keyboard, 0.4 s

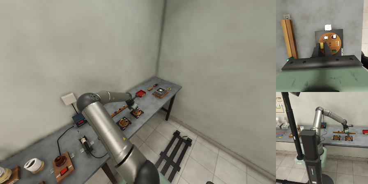R -34 688 650, 24 94 25, 72 0 -69, 15. Base. Camera 1522, 0 58 81, 100 0 0

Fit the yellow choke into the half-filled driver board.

> z15
